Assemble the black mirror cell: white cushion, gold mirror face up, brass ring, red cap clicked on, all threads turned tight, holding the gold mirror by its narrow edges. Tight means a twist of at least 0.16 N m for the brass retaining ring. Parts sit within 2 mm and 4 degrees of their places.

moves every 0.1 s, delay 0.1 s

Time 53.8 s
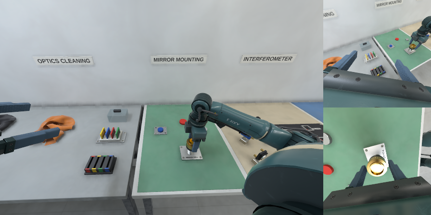C535 R539616344500600500509500400063e603578308 L431550311534547581584524451110e388586231

R500500500500444500500
R500500500500444500500
R500500500500444501500
R500500500500445501500
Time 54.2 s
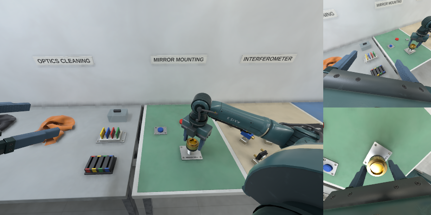C535 R539616344500600500578500438063e604574309 L431550311534547581584524451110e388586231

R500500500501445500500
R500500500501444500500
R500500500500444500500
R500500500500445501500
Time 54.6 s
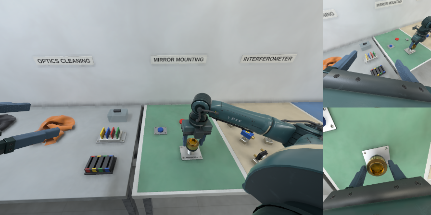C535 R539616344500600500599500515063e605571310 L431550311534547581584524451110e388586231

R500500500500445501500
R500500500500444500500
R500499500500444500500
R500500500500444501500
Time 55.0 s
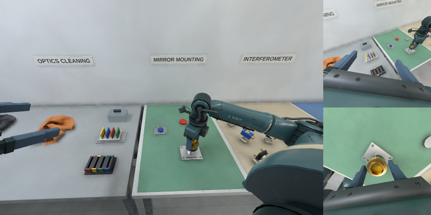C535 R539616344500600500557500582063e605569310 L431550311534547581584524451110e388586231

R500500500501445501500
R500500500501445501500
R500500500500444500500
R500500500500444500500
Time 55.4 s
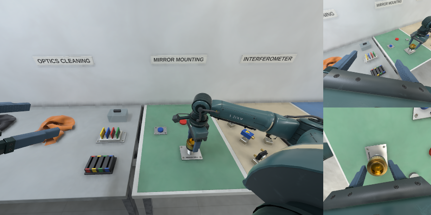C535 R539616344500600500479500598063e606567311 L431550311534547581584524451110e388586231

R500500500500445500500
R500500500500445500500
R500500500500444501500
R500500500500444501500
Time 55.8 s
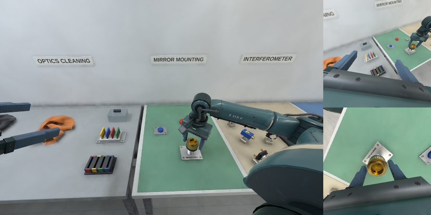C535 R539616344500600500414500552063e606566311 L431550311534547581584524451110e388586231

R500500500501444500500
R500500500501444500500
R500500500500445500500
R500500500500445500500
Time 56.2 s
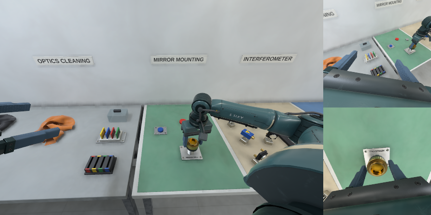C535 R539616344500600500404500472063e607564311 L431550311534547581584524451110e388586231

R500500500500448500500
R500500500500467500500
R500500500500488500500
R500500500500498500500
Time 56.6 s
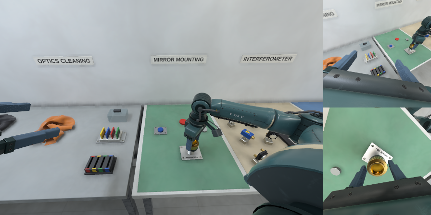C535 R539616344500600500436500423063e607564312 L431550311534547581584524451110e388586231

hold
hold
R500500500500500500483
hold
hold
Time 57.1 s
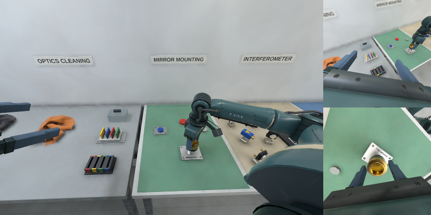C535 R539616344500600500436500423061e607564312 L431550311534547581584524451110e388586231

hold
R500500500500504500500
R500500500500523500500
R500500500500544500490
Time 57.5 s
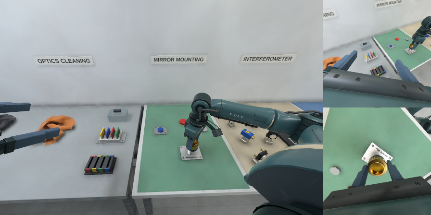C535 R539616344500600500435500424054e607564312 L431550311534547581584524451110e388586231

R500500500500554500500
R500500500500556500500
R500500500499556500500
R500500500499556500500
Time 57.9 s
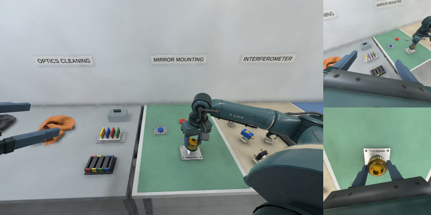C535 R539616344500600500401500486054e607565311 L431550311534547581584524451110e388586231

R500500500500557499500
R500500500500556499500
R500500500499556499500
R500500500499556500500
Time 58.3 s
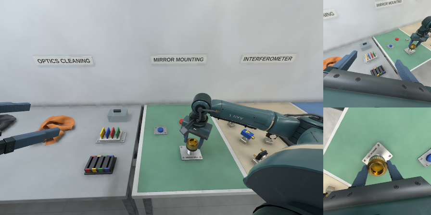C535 R539616344500600500422499563054e606566311 L431550311534547581584524451110e388586231

R500500500499557500500
R501500500499556499500
R501500500499556499500
R501500500499556499500
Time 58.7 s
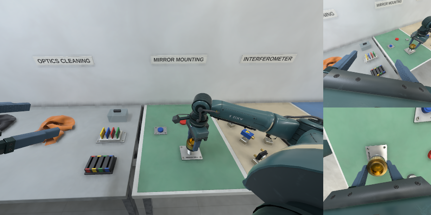C535 R539616344500600501494499600054e606568310 L431550311534547581584524451110e388586231

R500500500499556500500
R500500500499557500500
R500500500499557500500
R500500500499556500500
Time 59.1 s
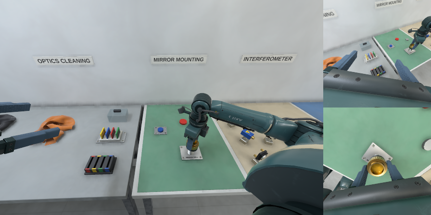C536 R535617341500600501569499572054e601570307 L427550308534547581584524451110e383587228

R500500500499556500500
R500500500499553501500
R500500500500534501500
hold
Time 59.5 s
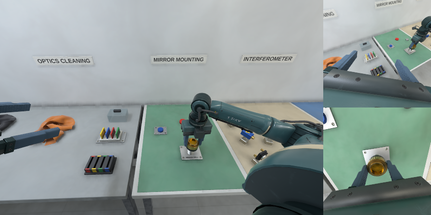C535 R539616344501600500600499509054e605572310 L431550311534547581584524451110e388586231

R500500500500503500500
hold
hold
R500500500500501500510
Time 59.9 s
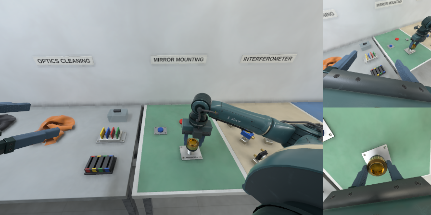C535 R539617344500600500599500489054e605572310 L431550311534547581584524451110e388586231

hold
hold
hold
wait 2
R500491500
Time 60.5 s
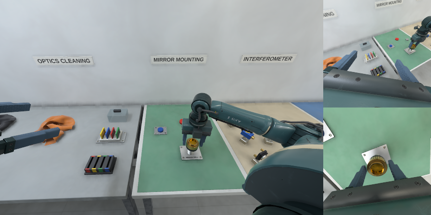C535 R539616344500600500599500488064e605572310 L431550311534547581584524451110e388586231

R501482503500499500503
R502476515505496501500
R504477526509494503500
R504482533513492504500
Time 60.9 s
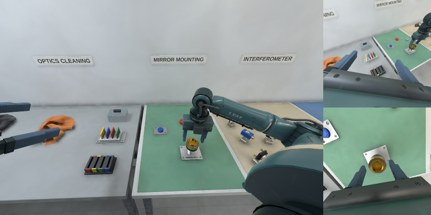C535 R539610346500600503600501491067e605570311 L431550311534547581584524451110e388586231

R504490536515490504500
R504495536516489504500
R503497534515489504500
R503498532516490504500
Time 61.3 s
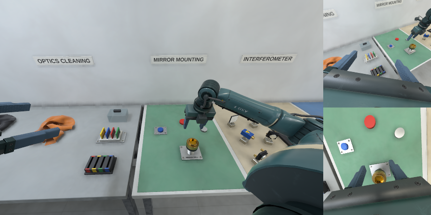C535 R541605361492597522600507505067e608566309 L431550311534547581584524451110e388586231

R502499531516490504500
R502501530516490504500
R502502530516490504500
R502505529515490504500
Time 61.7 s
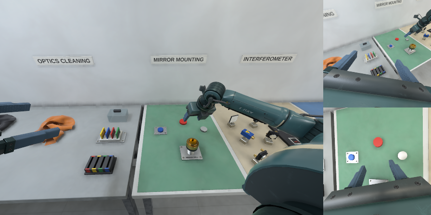C535 R542604375482589542597509523067e611564306 L431550311534547581584524451110e388586231

R500508528515489504500
R499512526516489505500
R498516525516490505500
R496521521515490504500
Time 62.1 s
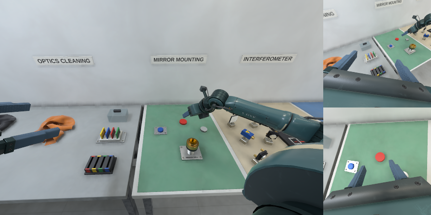C535 R543608387469576557592507540067e614564303 L431550311534547581584524451110e388586231

R494525518515490504500
R494525513513492504500
R495523509510494503500
R496518505506496502500
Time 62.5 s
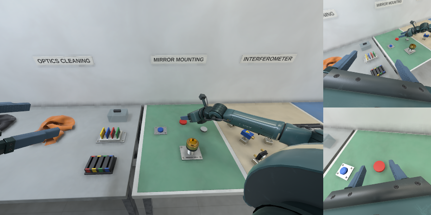C536 R537616391458563566585502552067e608571299 L426550308534547581584524451110e383587228

R497514503503498501500
R498508502
R499504501
R500501501
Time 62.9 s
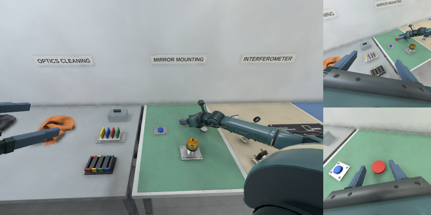C535 R539624396453556568582500557067e610575302 L431550311534547581584524451110e388586231

hold
R500500500
hold
R499501501
R497505504
R494509508
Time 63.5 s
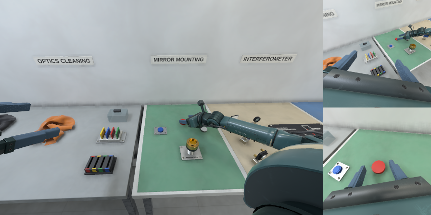C535 R539624397453556568582500557067e610575302 L431550311534547581584524451110e388586231

R494511507
R497510505
R499508502
R500504500
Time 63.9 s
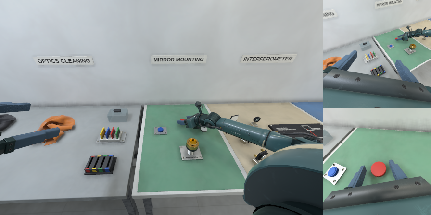C536 R533628396453556568582500557067e602579300 L426550308534547581584524451110e383587228

R501502500
hold
hold
hold
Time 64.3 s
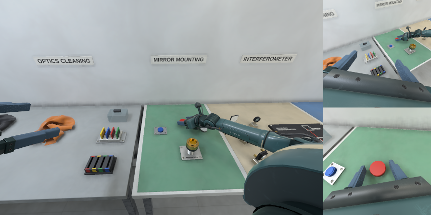C535 R537630400453556568582500557067e606579304 L431550311534547581584524451110e388586231

R500500500500500500470
hold
hold
hold
hold
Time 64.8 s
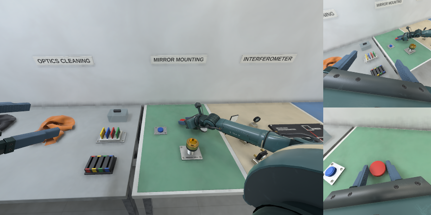C535 R537629400453556568582500557046e606579304 L431550311534547581584524451110e388586231

hold
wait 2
R500492500
R500483498
R500474492500498500500
